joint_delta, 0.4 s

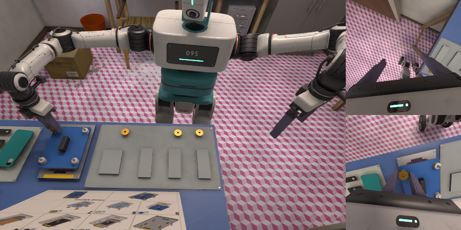R joints 93 80 -85 83 90 -98 -161, 421 -545 72, 0 0 -100, 27 96 0, 40. L joints 147 62 -126 102 -63 101 -110, 399 354 216, 0 0 -100, 58 -81 0, 128. Torso joints 392. Base. Camera 797 -23 743, -60 -4 -80, -10 99 3

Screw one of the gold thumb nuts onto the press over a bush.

R500500500500500500505492
